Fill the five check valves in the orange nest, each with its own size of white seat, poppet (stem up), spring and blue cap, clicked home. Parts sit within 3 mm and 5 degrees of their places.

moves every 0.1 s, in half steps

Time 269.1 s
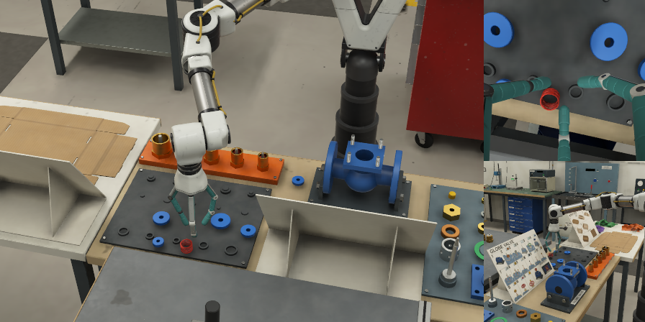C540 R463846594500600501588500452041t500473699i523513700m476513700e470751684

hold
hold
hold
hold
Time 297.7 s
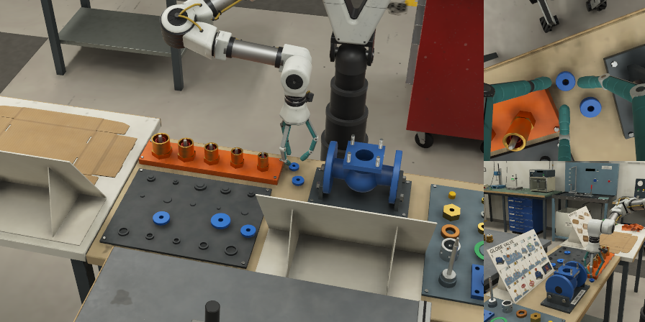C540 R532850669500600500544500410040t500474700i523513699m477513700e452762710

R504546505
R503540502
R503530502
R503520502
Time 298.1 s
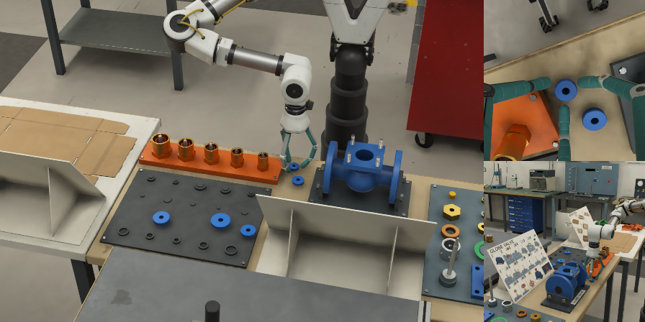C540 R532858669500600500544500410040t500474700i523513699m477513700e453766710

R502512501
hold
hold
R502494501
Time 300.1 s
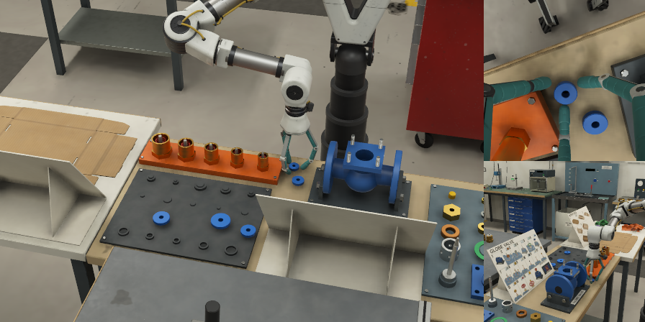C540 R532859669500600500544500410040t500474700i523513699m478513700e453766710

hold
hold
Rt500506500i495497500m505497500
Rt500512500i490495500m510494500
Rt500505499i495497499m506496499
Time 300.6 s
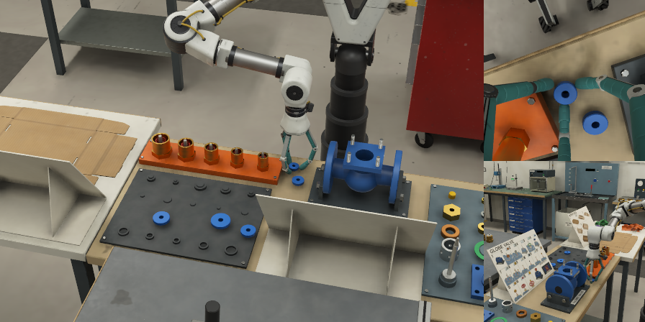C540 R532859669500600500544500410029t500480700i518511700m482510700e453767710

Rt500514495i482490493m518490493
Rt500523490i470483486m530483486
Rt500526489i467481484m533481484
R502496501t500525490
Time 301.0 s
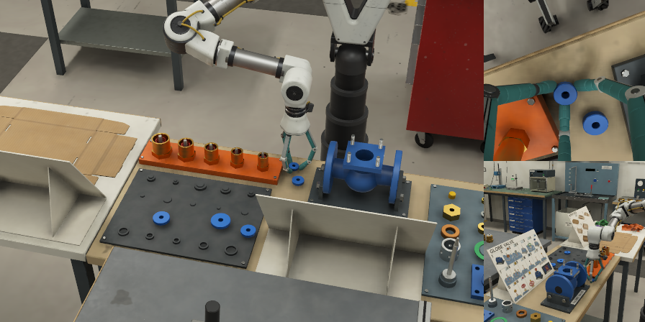C540 R532859669500600500544500410024t500483698i516511699m484510699e453767710

R502490501t500524491i468479484
R502478501t500523492i468478484m533481484
R502466501
R497452500
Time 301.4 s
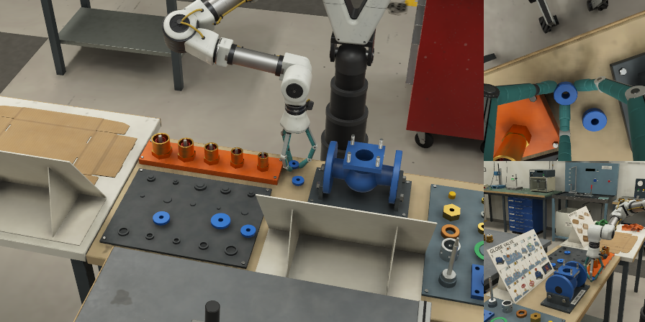C540 R532857669500600500544500410024t500483698i517511699m484510699e453765710

R486438499
R468430496
R448428493
R433434489
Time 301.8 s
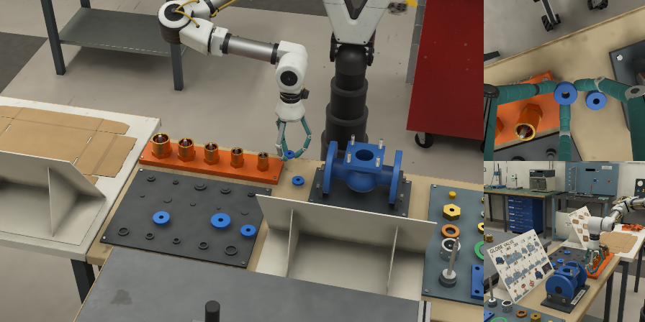C540 R527846668500600500544500410024t500483698i517510699m485510699e449759714

R426444488e466450554
R429456488e470456552
R437468490
R450480492
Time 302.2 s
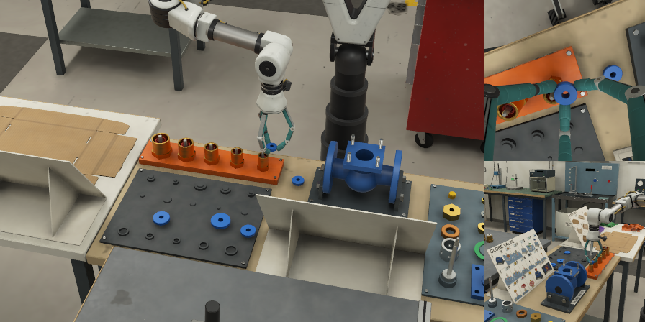C540 R514837666500600500544500410024t500483698i517510699m485510699e443751722

R466494494
R480500497
R493502500
hold
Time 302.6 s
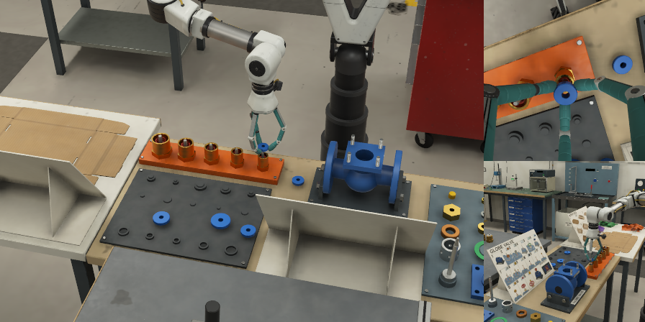C540 R509837665500600500544500410024t500483698i517510699m485510699e442750725

hold
hold
R502502504496500495500
R500506507493500490500
R500514507
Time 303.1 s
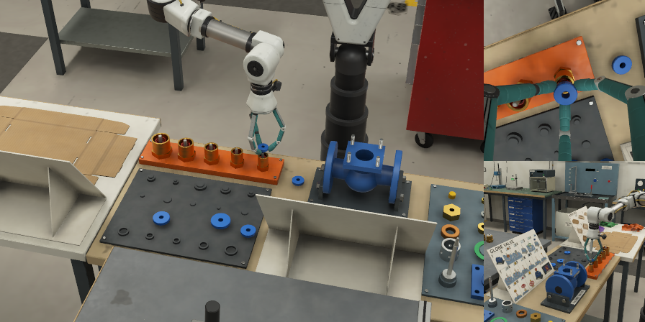C540 R509838665503600498544497410024t500483698i517510699m485510699e441750728

R501518506
R502518501498498499500
R503516500
R502512501
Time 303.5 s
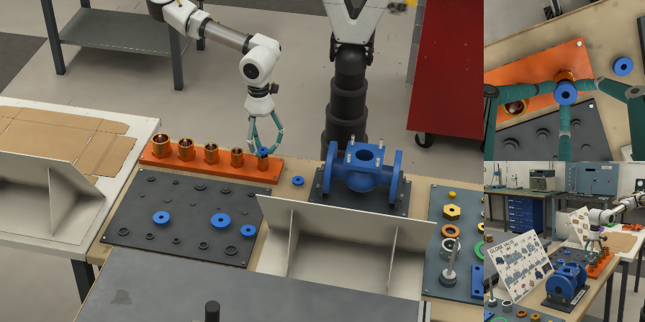C540 R509841665505600497545495411024t500483698i517510699m485510699e441752730

R503510502
hold
Rt500522492i467478483
hold
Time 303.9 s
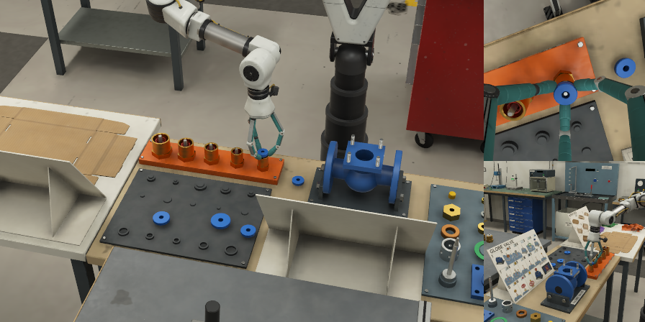C540 R509843665505600497545495411024t500483698i517510699m485510699e441753730

hold
R503500500t500530488i458474476m541476477
R503502500t500532487i455473474m543475475
R502506501t500533487
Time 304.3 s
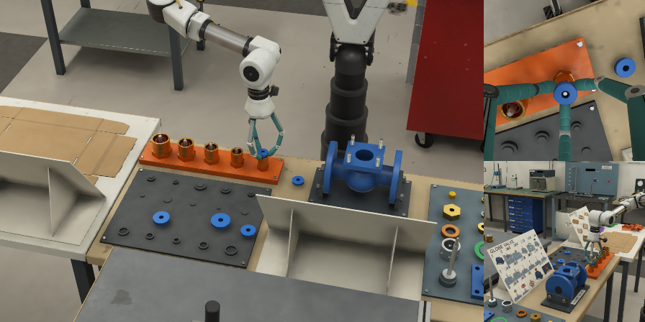C540 R509843665505600497545495411023t500482698i517510699m485510698e441753730

R502508501i455472473m543474475
hold
hold
R503500502t500525491i464478482m533480484
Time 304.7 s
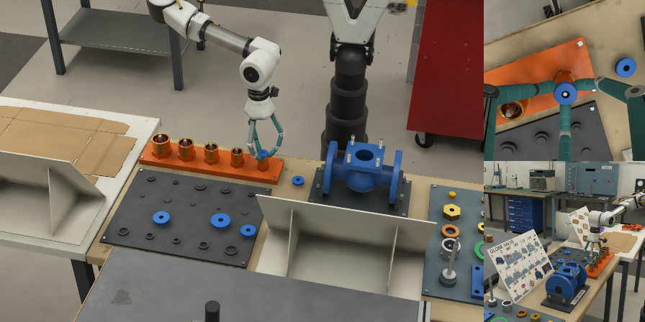C540 R509844665505600496545495411023t500483698i517510699m486510698e441753730

R503498502t500509498i487492496m512493496
Rt500499500i500501500m499500500
R503496502t500499500i501501500m499500500
R503484502t500499500i501501500m499500500
R503472502t500498500i501500500m499501500
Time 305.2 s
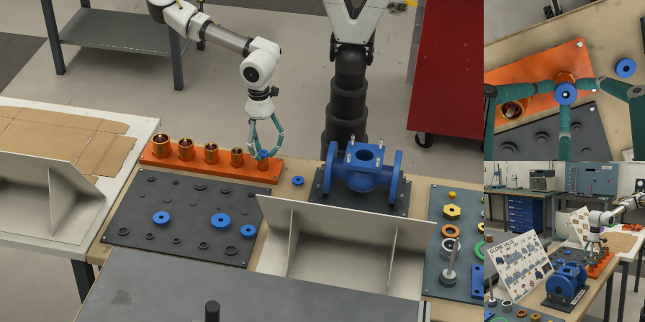C540 R509842665505600497545495411029t500480698i519512699m483511699e441752730

R502472501i501500500
hold
Rt500499500i501501500m498501500
Rt500498501i501501500m497501500
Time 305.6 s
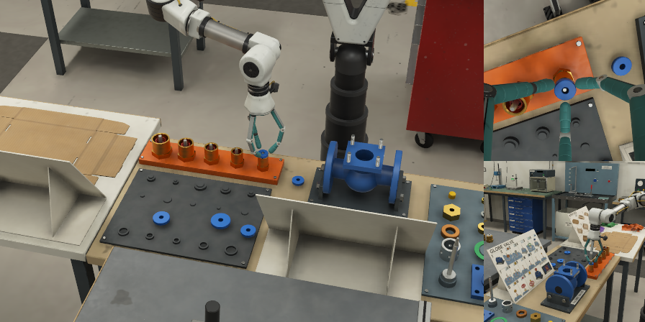C540 R509840665505600497545495411032t500478698i520512699m482512699e440752730

Rt500497501i501501500m497501501
Rt500500501i498498500m501498501
Rt500507500i493495500m507495500
Rt500511500i490494500m510494500
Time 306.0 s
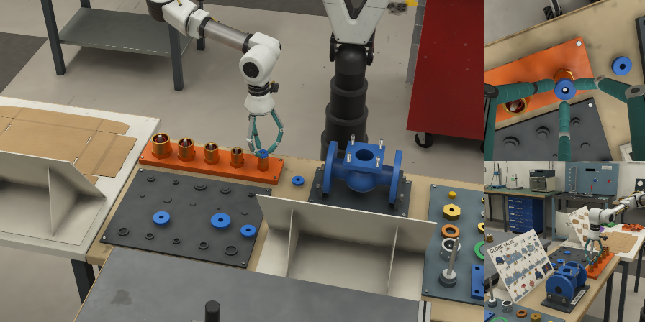C540 R509840665505600497545495411024t500481699i516509699m484509699e441751730

Rt500503499i496498499m504498499
Rt500512496i484491494m516491494
Rt500505498i492496497m508495497
R503498502t500503500i496498499m505497499
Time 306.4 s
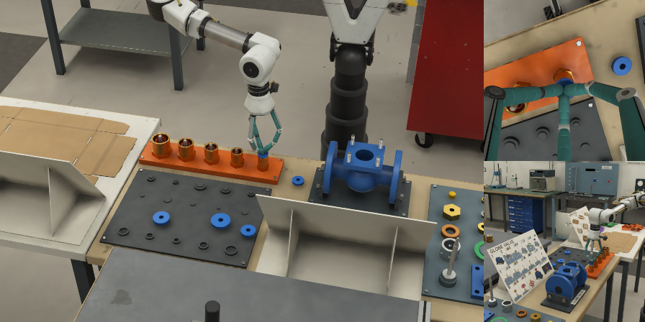C540 R509840665505600497545495411002t500490697i506503696m494503697e441751730

Rt500502501i497499500m504498500
Rt500496503i504503503m496503503
Rt500501500i497499500m503499500
Rt500497502i504502502m496503502
R502504501
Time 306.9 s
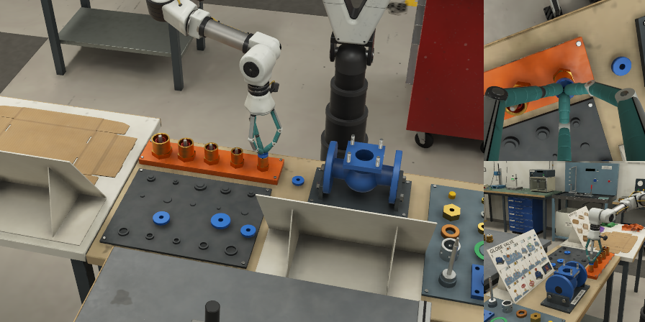C540 R509840665505600497545495411003t500491698i506504698m494503698e441751730

R504508501
R504516501t500497501
R503522502i500501500m497501500
R502526501t500497502m497502501
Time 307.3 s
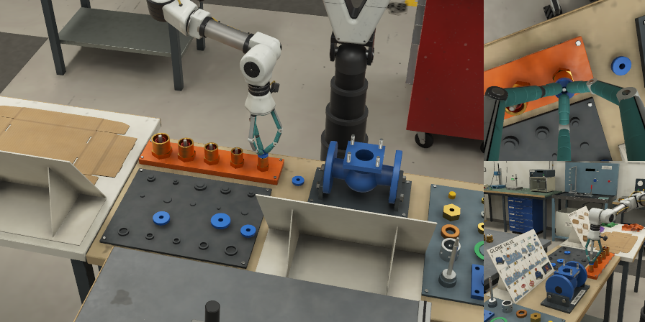C540 R509840665504600496545494411007t500490698i510505699m492504698e441752730

R502530501t500497502m496503502
R502534501t500495503i501501501
R502536501
R502538501m495503502
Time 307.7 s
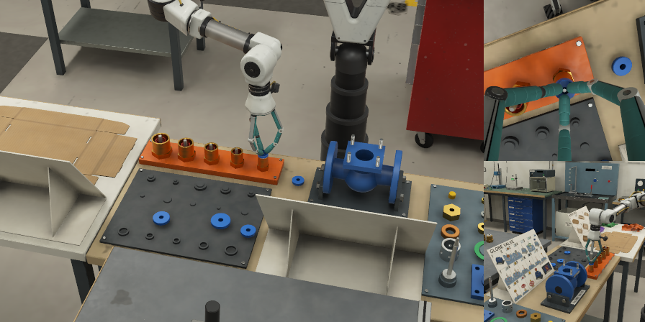C540 R509840665504600496545494411007t500491698i510505699m492505698e441752730

Rt500494504m495503503
Ri501502502
Rt500493504m494503503
hold
R502536501t500488504i505504502m490505503
R502526501t500480504i511507502m483509503
